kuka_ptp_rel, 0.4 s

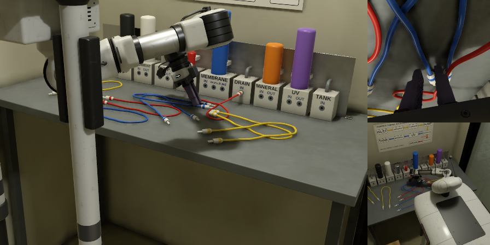R joints 46 105 -102 105 81 -94 134, 755 -59 24, 11 -46 -88, 97 24 0, 18. Torso joints 587. Base. Camera -470 -717 479, 81 46 -36, 51 -86 4

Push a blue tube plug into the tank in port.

PTP_REL {A1 1.35, A2 -0.44, A3 -0.36, A4 -0.56, A5 -0.97, A6 0.77, A7 -1.64}
